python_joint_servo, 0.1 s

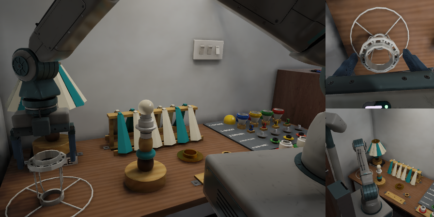R joints -68 53 -6 79 6 48 51, 327 551 890, 0 0 -100, 16 -99 0, 100. Torso joints 569. Base. Camera -206 389 1157, 94 -21 -26, -21 -98 2
arm.servo_j([-1.182, 0.924, -0.101, 1.379, 0.106, 0.843, 0.885])
arm.gripper.move(0.100)
torso.move(0.569)
base.move(0.000, 0.000, 0.000)

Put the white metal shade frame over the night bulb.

arm.servo_j([-1.182, 0.925, -0.102, 1.377, 0.106, 0.844, 0.885])
arm.gripper.move(0.079)
